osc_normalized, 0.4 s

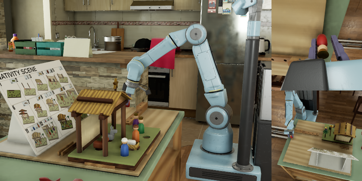R 517 49 37, 25 6 -97, 26 -97 0, 35. Base. Camera -1 1565 446, 29 -93 -21, -95 -30 0

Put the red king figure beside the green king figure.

[0.001, -0.003, -0.002, 0.000, 0.000, 0.000, 0.46, 0.000, 0.000, 0.000]
